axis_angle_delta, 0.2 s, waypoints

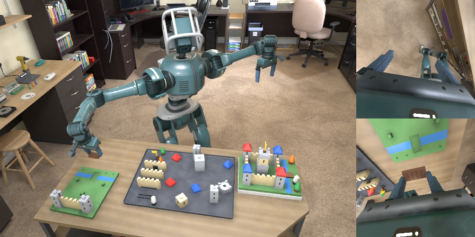R 204 -650 155, -22 23 -95, -75 -66 1, 54. L 358 342 315, 0 0 -100, 0 -100 0, 110. Base. Camera 1262 -794 1006, -71 42 -57, 54 84 -5

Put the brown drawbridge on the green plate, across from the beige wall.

right position: -0.7 1.0 -1.2; rotation: 0.03 -0.01 1.00 16.4; gripper: 4.3
left position: 0.0 0.0 0.0
base: 0.0 0.0 0.0
